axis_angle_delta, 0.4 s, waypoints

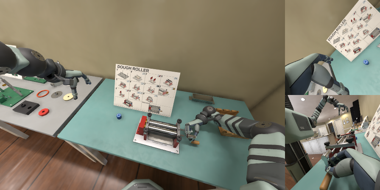R 354 -267 922, -89 26 -37, 25 96 9, 0, tips 13 32 104, 20 45 105, 6 44 106, -9 36 47. L 476 253 1173, 0 0 -100, -98 18 0, 81, tips 12 9 104, 20 -88 105, 5 -88 106, -8 -34 55. Base. Camera 135 -3 1480, 70 -1 -71, -2 -100 0

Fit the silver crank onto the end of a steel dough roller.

right position: 0.0 0.4 -1.0; rotation: 0.72 0.50 -0.49 0.5; gripper: 0.0; thumb: 0.1 1.4 -0.5; index: -0.2 -0.6 -0.3; middle: -0.1 -0.7 -0.4; ring: 0.0 0.0 0.0
left position: 0.0 0.0 0.0; thumb: 0.0 0.0 0.1; index: 0.0 0.0 0.0; middle: 0.0 0.0 0.0; ring: 0.0 0.0 0.0
base: 0.0 0.0 0.0
